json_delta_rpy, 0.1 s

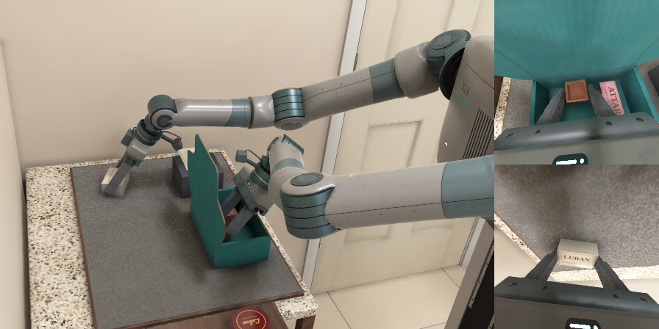R 865 -407 35, 51 -8 -86, 16 99 0, 84. L 599 -158 47, 58 13 -80, 22 -97 0, 56. Base. Camera 718 900 901, -14 -84 -52, -99 11 8

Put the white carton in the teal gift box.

{"right": {"position": {"x": -0.3, "y": -0.1, "z": 1.3}, "grip": 0.64}, "left": {"position": {"x": -0.1, "y": 0.0, "z": 0.9}, "grip": 0.50}}
